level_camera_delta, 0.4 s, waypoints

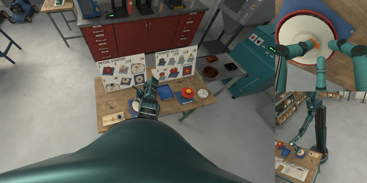R 35 839 419, 0 100 0, 94 0 34, 32, tips 0 -24 152, 21 12 152, -21 12 152. Base. Camera 918, 0 86 52, 100 0 0

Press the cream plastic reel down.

R481469489522482497501t500500500i500500500m500500500 B500500500
